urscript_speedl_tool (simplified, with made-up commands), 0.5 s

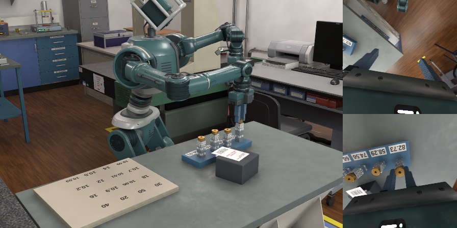R 273 552 1560, -1 100 1, 72 0 69, 23. L 296 469 1877, 0 100 0, 41 0 91, 110. Base. Camera 678, 0 32 95, 100 1 0

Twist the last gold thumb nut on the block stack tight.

right: speedl(in_tool([0.000, 0.000, 0.000, 0.00, -0.01, 1.54]), a=5)
right: rq_move(224)
left: speedl(in_tool([0.000, 0.000, 0.000, 0.00, 0.00, 0.00]), a=5)
left: rq_move(0)
set_base([0.000, 0.000, 0.000])
